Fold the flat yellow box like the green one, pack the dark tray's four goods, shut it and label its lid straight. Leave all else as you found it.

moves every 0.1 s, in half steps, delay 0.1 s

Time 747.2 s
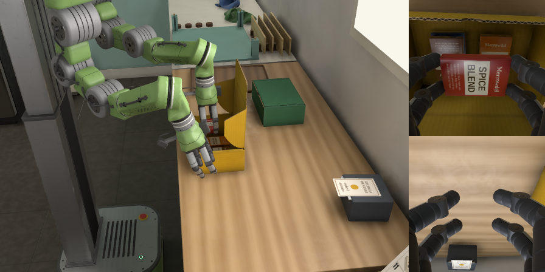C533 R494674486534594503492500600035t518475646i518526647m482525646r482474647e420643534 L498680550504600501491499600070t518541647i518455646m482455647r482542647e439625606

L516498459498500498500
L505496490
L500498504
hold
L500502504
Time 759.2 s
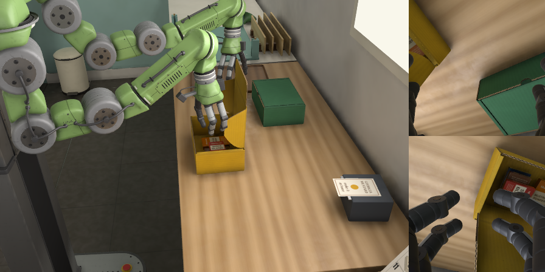C533 R500659516511599501459504591035t518474646i518526647m482525646r482474647e427628489 L521664608500599486548513587126t518576645i518424646m482424646r482576646e449618592

hold
R498500498500500500500 L498498496
R498500498 L498498494
hold
hold
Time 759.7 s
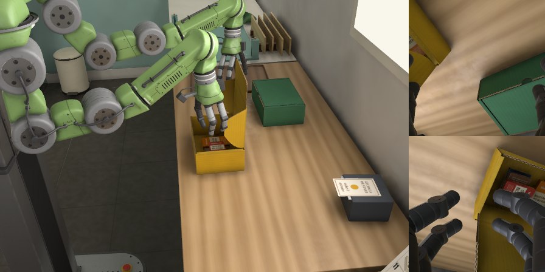C533 R500659516510599501459504591035t518474646i518526647m482525646r482474647e427628489 L521664607500599486548513587126t518576645i518424646m482424646r482576646e449618592

R516498507 L517496487
R537500518 L539496480
R551502521e549486519 L549498477
R553502523e547482519 L547500475
R549500523 L524498469500500498500
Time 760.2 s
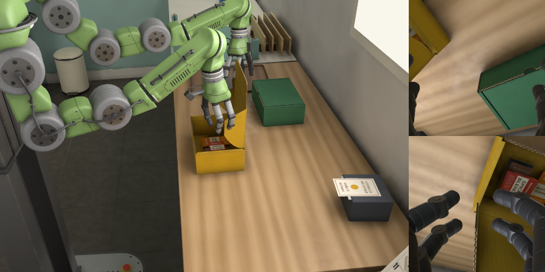C533 R507660519510599500459504591035t518474646i518526647m482525646r482474647e434626492 L528664604499599486548513587126t518576645i518424646m482424646r482576646e455615592

R541498520502502498500t500502500i500497500m500498500r500503500 L500494468
R523496513502510498500i500496499m500497499r500504499 L491494476
R502496508502516498500t500507498i500490497m500490497r500510497
R494498506504520498500t500504500i500496500m500496500r500504500
R496500504504520500500t500503501i500497501m500498501r500503501
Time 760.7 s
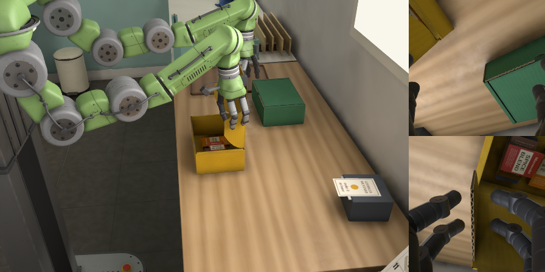C533 R516660524510599500465503594028t518477646i518521646m482522645r482479646e442624495 L531664598500599486549512587126t518576645i518424646m482424646r482576646e457615589

R498500504502520500500t500502502i500499502m500499502r500502502
R498498504502520500500t500504501i500496501m500497501r500504501
R496498504502520500500t500506500i500495500m500496500r500505500 L496498498
R494498504502520500500t500507499i500494500m500495500r500506500
R494498504502520500500t500501499i500494500m500495500r500506500
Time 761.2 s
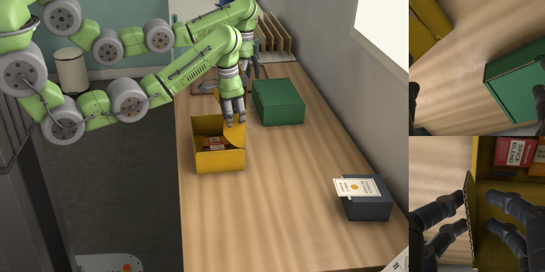C533 R516660526510599501483501599017t518483647i518516647m482517647r482484647e442625496 L531664598500599486549513586126t518576645i518424646m482424646r482576646e457615589

R494498504502518500500i500495500m500495500r500506500
R496498502502512500500i500494500m500495500r500501499
Rt500499500i500494500m500495500
Ri500494500m500495500
Rm500495500
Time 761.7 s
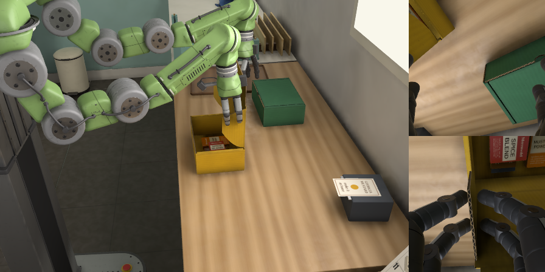C533 R515660527510599501496500600007t518484646i518508647m482510647r482488647e443626497 L531664598500599486549513586126t518576645i518424646m482424646r482576646e457615589

Rt500502500i500496498m500497499r500504499
Rt500508497i500489494m500490495r500513495
Rt500514494i500482489m500483490r500521490
Rt500514493i500480488m500481488r500522488
Rt500513494i500481489m500481489r500521489
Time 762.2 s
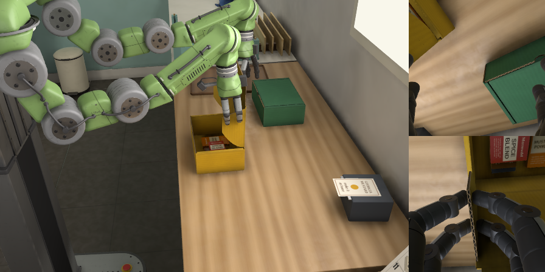C533 R515660527510599501496500600000t518487645i518501645m482504645r482491646e443626497 L531664598500599486549513586126t518576645i518424646m482424646r482576646e457615589

R496496496m500482490r500520490
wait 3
R490500497502500492500 L489498489
R482504495501500484500 L481498481
R472508496503500476500 L471496482500500498500
R464512496504500470500 L465496486
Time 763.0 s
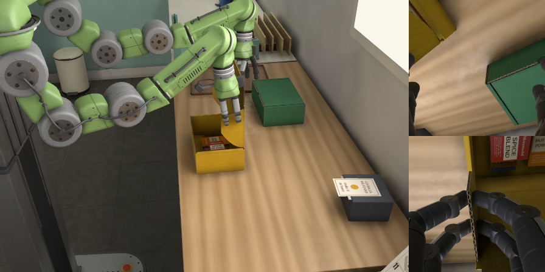C533 R514661526516599501496500600000t518488645i518501645m482504645r482491646e439629496 L530664597500599486549513587126t518576645i518426647m482424646r482576646e455616588

R462518494504500466500 L461498490500498496500i500495498
R464520494502500466500 L463498492i500493497
R466524496502500466500 L463500492500500498500i500492497
R468526498504500464500 L466502494500500498500i500491496
R470530496504500464500 L466506494500500496500i500490496
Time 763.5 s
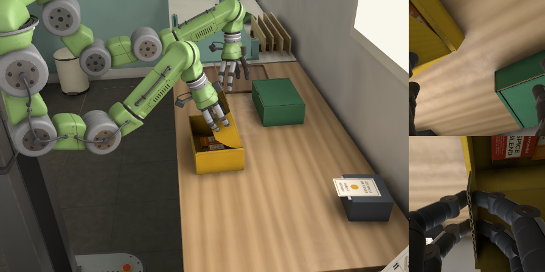C533 R506665526544589504496498600000t518488645i518501645m482504645r482490646e420648491 L520664595503599486549511586126t518576645i518429648m482424646r482576646e446622586

R472532496504500466500 L468508494i500489495
R474532495504500466500 L467512492500498498500i500489495
R476534495504500464500 L467512492500498498500
R478536497502500464500 L470514494498500496500i500490495
R480538499502498464500 L470516494498500496500i500490495
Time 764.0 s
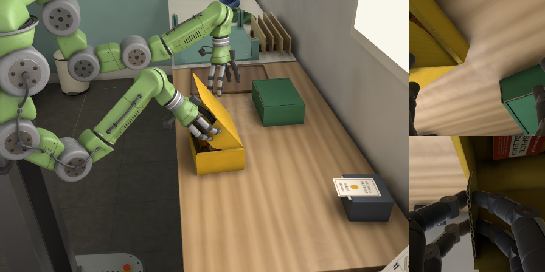C533 R500672525571570506495496600000t518488645i518501645m482504645r482490646e399662480 L512667594506599487549508587126t518576645i518426646m482424646r482576646e436628584

R482538499504498466500i500482490r500521489 L472520494500498496500
R484534499504500470500 L476518493i500490496
R490522499501500480500 L484512495
R494510500500498492500
hold
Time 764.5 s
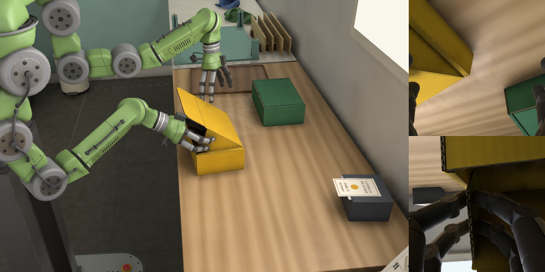C533 R496679524587549508494495600000t518488645i518501645m482503645r482490646e386667470 L505672594509599487550507586126t518576645i518424646m482424646r482576646e429634583

hold
Rm500484491r500523488 L521482509t500494502i500500499m500503501r500498501
Rt500509496i500487493m500488494r500517492 L543470516496496500500t500488502i500509501m500509501r500492501
R500502500t500503499i500495498m500496498r500506498 L558484493490490505500t500486501i500514502m500512501r500488501
Rt500499500i500501500m500500499r500499500 L560510461485484511500t500490500i500510501m500512500r500488500
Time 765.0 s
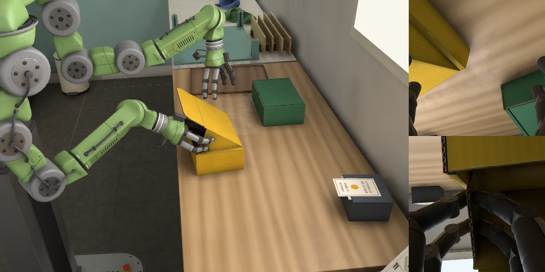C533 R496679525587549508493495600000t518488645i518501645m482504645r482490646e385667470 L510669595509599486549508587126t518570647i518425645m482428647r482573646e433630585

Rt500499500i500501500m500501500r500499500 L556524437483480513500t500493500i500510501m500511500r500489500
R498500498t500499500i500502500m500501500r500498500e502498502 L550530425481478511500t500496500i500512500m500511500r500489500e551492489
R478488497t500498500i500502500m500502500r500498500e491492490 L548534423481478511500t500496500i500511500m500511500r500489500
R459478490498498502500i500502500 L546536423481480511500t500496500i500511500m500511500r500489500
R462472472492492508500t500492500i500512501m500512501r500492500 L540540426481480511500t500494500i500511500m500510500r500490500
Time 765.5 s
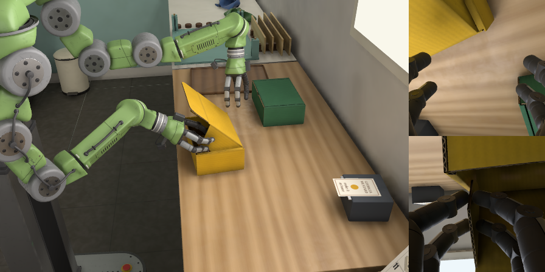C533 R494678524587549508493496600003t518485646i518503645m482506645r482487646e384667469 L525675580501596471531528591096t518557647i518445647m482446647r482554647e448625584

R475474451487484517500t500487501i500521501m500519501r500487500 L532550432482482509500t500493500i500504500m500504500r500495500
R491474440479476523500t500489501i500519501m500517501 L513564453488488505500t500492500i500504500m500504500r500496500
R501472442471470524500t500495501i500513501m500511501r500493500 L495574476496494502500t500498500i500501500m500501500r500499500
R498462458467466518500t500501500 L485566491498498500500t500499500i500509499m500509499r500491499
R491454474465464512500 L488546497i500502500m500501500r500499500
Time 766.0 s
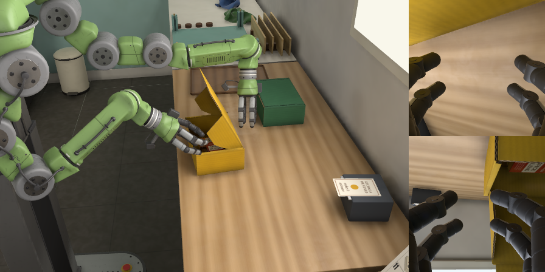C533 R489672513576563513476508597036t518472647i518524646m482524646r482474647e380663468 L531690565497591459517541590078t518548647i518453647m482455647r482545647e456626581

R483448487464464506500t500501500 L492522498t500495500i500501500
R482444495464464502500i500501500m500501500 L496506498t500494500i500506500m500504500r500496500
R482444501462464500500 Lt500489499i500516498m500514498r500485498
R484446505462464500500 Lt500499500i500501500m500500499r500499500
R487446513464464500500 Li500493500m500494500r500507500
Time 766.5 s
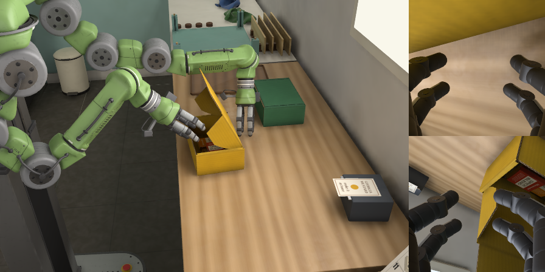C533 R485658509567572515445535576037t518473647i518526647m482526647r482474647e386656471 L529696565498591459517541590062t518541647i518463646m482463646r482537646e455629581

R487446525464464498500 Lt500504500r500510501
R492446541463464492500
R497446554465464490500
R504448572467464488500 L496498500
R507452584469464486500
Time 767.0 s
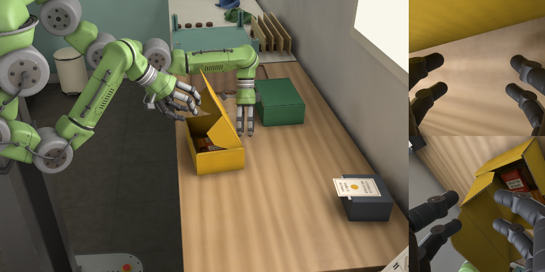C533 R483644518566574512428558538037t518473647i518526647m482526647r482474647e394648476 L530696565498591459517541590070t518543647i518457646m482457646r482543647e455629581

R509452588469464484500e539480550
R509454586469464484500e539486558
R507456580473468484500e533486556
R504462566479472487500e523484545
R502478538488484493500e511488523
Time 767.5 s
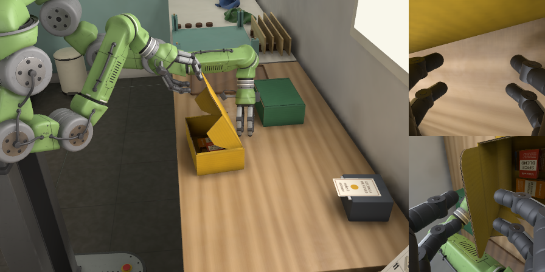C533 R486632541572569513431573496037t518473647i518526647m482526647r482474647e404641490 L529696565498591459517541590071t518543647i518457646m482457646r482543647e454630581

R499492510496494496500e502494506 Le502506500
hold
hold
hold
hold
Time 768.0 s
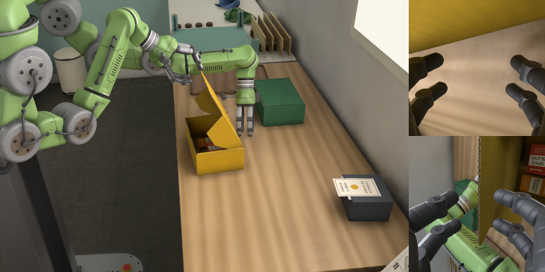C533 R486629546573567515434574486037t518473647i518526647m482526647r482474647e405639493 L529696565498591459517541590071t518543647i518457646m482457646r482543647e454630581

hold
R500500498
hold
R498500498
hold
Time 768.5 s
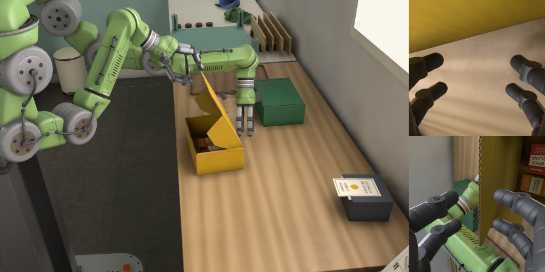C533 R487629546573567515434574487037t518473647i518526647m482526647r482474647e405640493 L529696565498591459517541590071t518543647i518457646m482457646r482543647e454630581

hold
R514510503500502500500t500501500i500498500m500498500r500501500 L496498496500502500500
R531524508500504502500t500508498i500489497m500489497r500511497 L496498494500504500500
R533534508500504502500t500502500i500498500m500498500r500502500 L496500494500504500500
R528538504t500507498i500490497m500490497r500510497
R522540503t500498501i500503501m500503501r500497501
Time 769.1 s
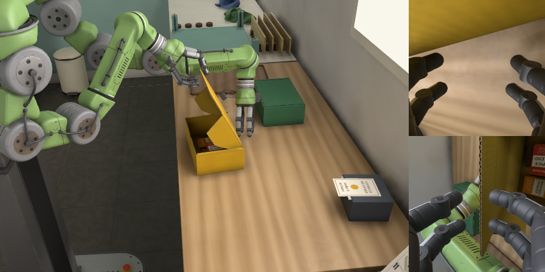C533 R492634547572568513433573488026t518478646i518520645m482520645r482479645e408641494 L529696564497591459519541589071t518543647i518457646m482457646r482543647e455630580

R516536501i500503501m500503501r500497501
R506520500
R500506498
hold
Rt500503500i500498500m500498500r500502500
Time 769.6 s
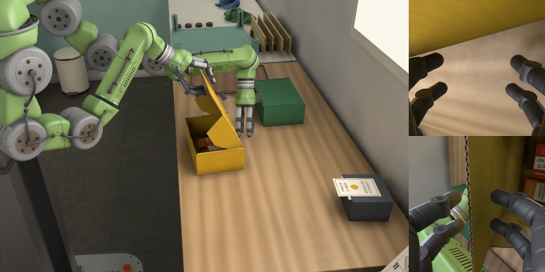C533 R496641548572568513433574488030t518477647i518523646m482523646r482477646e408644494 L529697564497591459519541589071t518543647i518457646m482457646r482543647e455630580

Rt500505500i500496500m500496500r500504500
Rt500505500i500496500m500496500
Rt500505500i500496500m500496500r500504500
Rt500505500i500496500m500496500r500504500
Rt500505500i500496500m500496500r500504500
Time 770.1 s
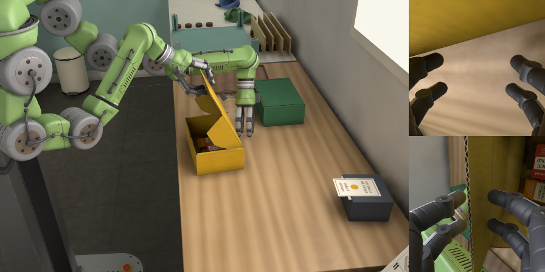C533 R496641548572568513433574488021t518482647i518519646m482519646r482481646e408644494 L529697564497591459519541589071t518543647i518457646m482457646r482543647e455630580

Rt500505500i500496500m500496500r500504500
Rt500505500i500496500m500496500r500504500
Rt500505500i500496500m500496500r500504500
Rt500505500i500496500m500496500r500504500
Rt500505500i500496500m500496500r500504500
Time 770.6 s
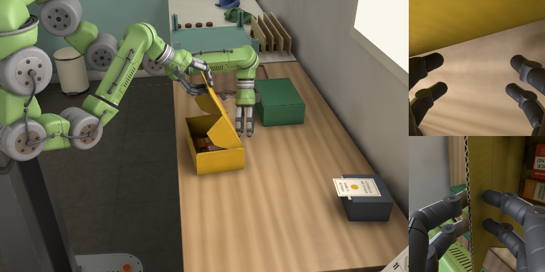C533 R496641548572568513433574488007t518490647i518513646m482513646r482486646e408644494 L529697564497591459519541589071t518543647i518457646m482457646r482543647e455630580

Rt500504500i500496500m500495500r500504500
Rt500500499i500495500m500495500r500504500
Rt500500499i500501500m500501500r500504500
Rm500501499r500505500
Rt500512495i500486493m500485493r500513494
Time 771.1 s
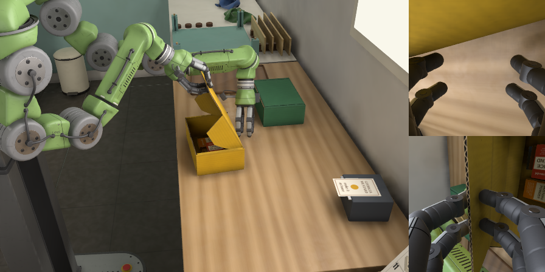C533 R496641548572568513433574488003t518492647i518510647m482510647r482491647e408644494 L529697564497591459519541589071t518543647i518457646m482457646r482543647e455630580

Rt500521489i500470483m500470483r500525484
Rt500527483i500461474m500461474r500535474
Ri500463475m500463475
Ri500465476m500465476
hold
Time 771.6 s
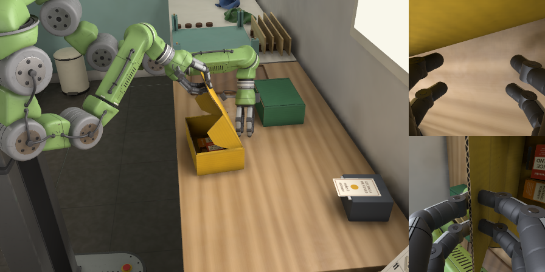C533 R496642548572568513433573488000t518495646i518507645m482507645r482494646e408644494 L529697564497591459519541589071t518543647i518457646m482457646r482543647e455630580

R494500498
R474516493502500496500
R451536489502500492500
R435550488502502492500
R431562486502502492500
R437568488502500492500i500465477r500533477
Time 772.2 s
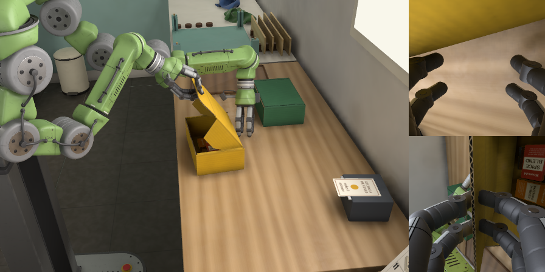C533 R488647547575565513436576489000t518495646i518507645m482507645r482495645e401649488 L529696564497591459519541589071t518543647i518457646m482457646r482543647e455630580

R443574487502500492500
R449580489502500492500
R455586491502500492500
R463588492504500492500t500524485i500463475m500463475r500531479
R469590492504500492500
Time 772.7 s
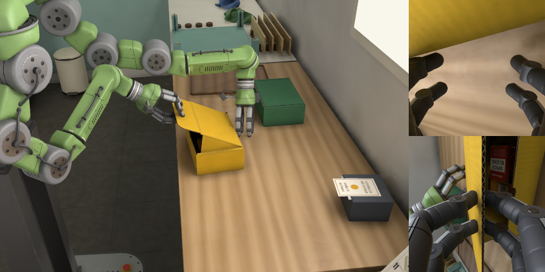C533 R473666544581558514443582489000t518496645i518508646m482508646r482496644e389658472 L529697564497591459519541589071t518543647i518457646m482457646r482543647e455630580

R478586493502500492500i500462474m500462473r500530480
R484572495502500492500
R494518498501500490500
R502466500503500488500
R510440501505500480500t500523486i500461472m500461471
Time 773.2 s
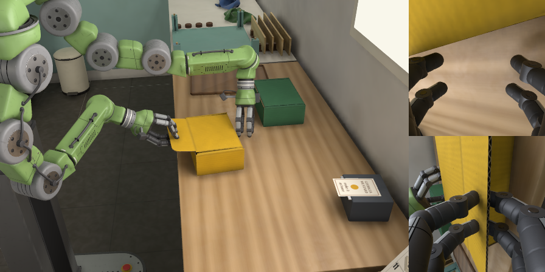C533 R469683543586549515452587491000t518497644i518509647m482509647r482496644e385662463 L529697564497591459519541589071t518543647i518457646m482457646r482543647e455630580

R518438501504502472500
R522448503506502468500r500529481
R526462505508500465500
R530474504506500468500i500463473m500463473
R536484506506500472500
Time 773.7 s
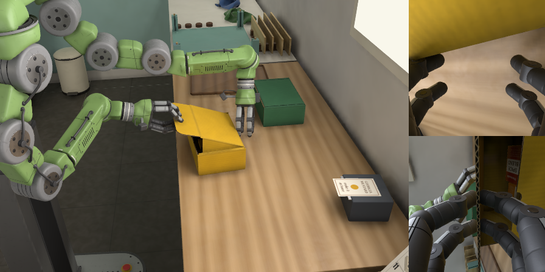C533 R474668544595526516475597495000t518496645i518508646m482508646r482495645e385663463 L529696564497591459519541589069t518543647i518458646m482457646r482543647e455630580

R543496508505500476500t500525484i500464475m500464475r500531480
R546508507505500478500t500526484i500465477m500465477r500533477 Li500493500
R548516507505500476500 Li500491500
R544516505505500476500i500464475m500463475 Li500490500
R526512503t500524486i500462473m500462473r500531479 Li500490500
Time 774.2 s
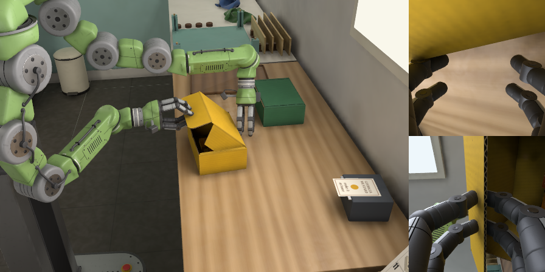C533 R483665546598501517499600500000t518496645i518508646m482508646r482496644e386666466 L530696564497591459517541589066t518543647i518461647m482457646r482543647e456629580

R510510499500500498500t500523486i500461472m500460472 Li500491500
Li500491500
hold
Ri500461471m500460470 Li500491500
Rt500517491i500468480m500468480r500525486
R504512500498500508500t500506497i500488495m500488495r500509496 Li500491499
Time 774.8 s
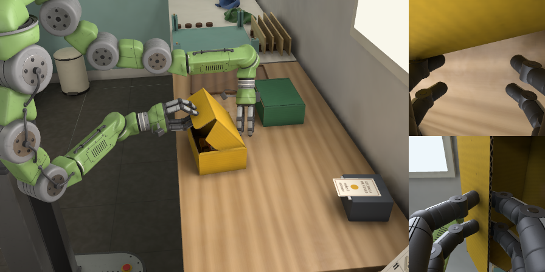C533 R486665546598493518507600501000t518497645i518509647m482509647r482495644e386667468 L530696564497591458518541589069t518543647i518458647m482457646r482543647e455629581

R504514500499500512500t500499500i500501500m500501500r500499500
R502514500497500514500t500499500r500499500 L494500496
R502514498497502516500t500501500i500499499m500499499r500501500
R500516498497502518500t500499500i500499499m500498499r500500501
R496518498497500520500t500497500i500500499m500500499r500498501
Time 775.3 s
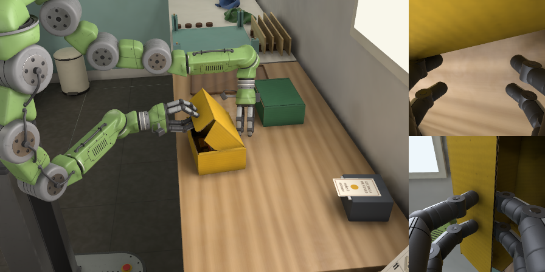C533 R486667547598501518499600500002t518495645i518513648m482513648r482493644e386667468 L529696564497591459518541589072t518543647i518455647m482457646r482543647e455630581

R496524496495500524500t500489501i500505498m500505498r500490502 Li500494499
R496528496494500528500t500493501i500500497m500500497r500493502
R496528498494500530500t500489501i500505498m500504497r500489502 Li500494499
R494526496494500530500t500492501i500503498r500492501 Li500495499
R492530496494500532500t500487500i500508498m500508498r500487501
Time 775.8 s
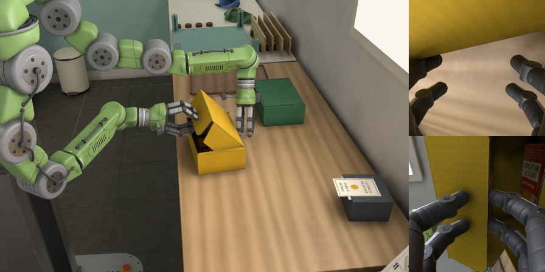C533 R485672546596521518479598496019t518483646i518518647m482518647r482482646e386665468 L529696564497591459519541589072t518543647i518455647m482457646r482543647e455630580

R490528497494502536500i500505500m500505500
R488528497492500539500t500487499i500508501m500508501r500487500 Li500496500
R490526497492500541500t500495500i500506501m500506501r500490499 Li500497500
R490524499492500539500t500499501i500506501m500506501r500491500
R488524499492500537500t500501501r500497501
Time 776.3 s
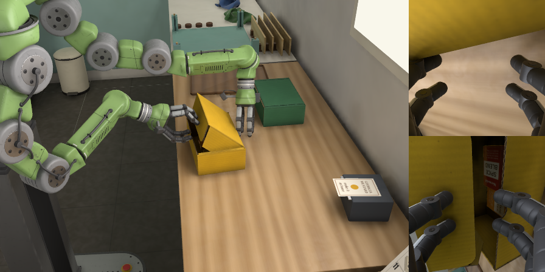C533 R482680546585551515450586491044t518466646i518527646m482527646r482465646e388662472 L529696564497591459519541589072t518543647i518455646m482457646r482543647e455630580

R486524497494500536500t500502500r500503500 Li500498500
R484526497494500536500r500504501
R484528497494500534500r500505501e519480523 Le500502500
R484526497494500530500t500502500i500497499m500497499r500502500 Li500499500
R488516497495500520500t500507499i500490498m500490498r500508499
